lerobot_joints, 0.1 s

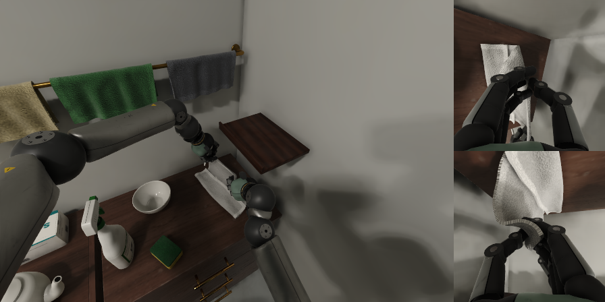R joints -3 -4 -21 121 31 -67 -117, 578 -111 135, 76 12 -64, -19 98 -4, 1, tips 0 -11 145, 23 -5 145, 0 8 149, -23 0 146. L joints 88 11 -97 62 -55 -3 -100, 725 -30 160, 35 -32 -88, 40 -80 45, 0, tips 0 6 145, 23 2 144, 0 -11 148, -23 0 144. Torso joints 773. Base. Head -8 42. Camera 138 -12 707, 73 -10 -67, -14 -99 0
{"right_j1.pos": -2.7, "right_j2.pos": -3.6, "right_j3.pos": -20.7, "right_j4.pos": 121.2, "right_j5.pos": 30.7, "right_j6.pos": -66.7, "right_j7.pos": -117.3, "right_grip.pos": 1, "right_thumb_x.pos": 0.0, "right_thumb_y.pos": -10.6, "right_thumb_z.pos": 145.5, "right_index_x.pos": 23.0, "right_index_y.pos": -4.5, "right_index_z.pos": 144.5, "right_middle_x.pos": 0.0, "right_middle_y.pos": 7.8, "right_middle_z.pos": 149.1, "right_ring_x.pos": -23.0, "right_ring_y.pos": 0.4, "right_ring_z.pos": 146.3, "left_j1.pos": 87.8, "left_j2.pos": 10.7, "left_j3.pos": -96.7, "left_j4.pos": 61.8, "left_j5.pos": -54.6, "left_j6.pos": -2.7, "left_j7.pos": -100.3, "left_grip.pos": 0, "left_thumb_x.pos": 0.0, "left_thumb_y.pos": 6.3, "left_thumb_z.pos": 144.6, "left_index_x.pos": 23.0, "left_index_y.pos": 2.0, "left_index_z.pos": 144.3, "left_middle_x.pos": 0.0, "left_middle_y.pos": -10.8, "left_middle_z.pos": 148.2, "left_ring_x.pos": -23.0, "left_ring_y.pos": 0.5, "left_ring_z.pos": 144.4, "t1.pos": 773.4, "forward.pos": 0.0, "left.pos": 0.0, "turn_left.pos": 0.0, "pan.pos": -8.0, "tilt.pos": 41.9}

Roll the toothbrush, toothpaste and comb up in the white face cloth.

{"right_j1.pos": -2.6, "right_j2.pos": -3.4, "right_j3.pos": -21.1, "right_j4.pos": 121.4, "right_j5.pos": 31.2, "right_j6.pos": -66.8, "right_j7.pos": -117.4, "right_grip.pos": 0, "right_thumb_x.pos": 0.0, "right_thumb_y.pos": 1.1, "right_thumb_z.pos": 140.2, "right_index_x.pos": 23.0, "right_index_y.pos": -4.3, "right_index_z.pos": 144.6, "right_middle_x.pos": 0.0, "right_middle_y.pos": -3.5, "right_middle_z.pos": 144.6, "right_ring_x.pos": -23.0, "right_ring_y.pos": -2.7, "right_ring_z.pos": 144.7, "left_j1.pos": 87.8, "left_j2.pos": 11.0, "left_j3.pos": -96.7, "left_j4.pos": 62.0, "left_j5.pos": -54.7, "left_j6.pos": -2.8, "left_j7.pos": -100.2, "left_grip.pos": 0, "left_thumb_x.pos": 0.0, "left_thumb_y.pos": -3.0, "left_thumb_z.pos": 139.9, "left_index_x.pos": 23.0, "left_index_y.pos": 1.6, "left_index_z.pos": 144.4, "left_middle_x.pos": 0.0, "left_middle_y.pos": -0.5, "left_middle_z.pos": 144.1, "left_ring_x.pos": -23.0, "left_ring_y.pos": -0.4, "left_ring_z.pos": 144.5, "t1.pos": 773.5, "forward.pos": 0.0, "left.pos": 0.0, "turn_left.pos": 0.0, "pan.pos": -8.0, "tilt.pos": 41.9}
